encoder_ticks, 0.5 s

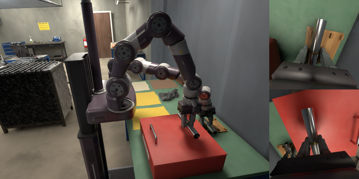R joints 14 15 27 112 1 26 -105, 374 -268 171, 0 1 -100, -100 1 0, 30. L joints -31 88 -1 34 -8 49 -56, 595 -105 26, 20 1 -98, 98 -4 20, 44. Torso joints 803. Base. Camera 57 -844 631, 11 91 -40, 99 -13 -4
2210,2223,2350,3328,2057,2340,858,30,1695,3050,2032,2439,1954,2609,1410,44,803,0,0,2048

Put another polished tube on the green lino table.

2210,2224,2349,3326,2056,2342,859,0,1695,3077,2018,2412,1953,2624,1409,4,802,0,0,2048
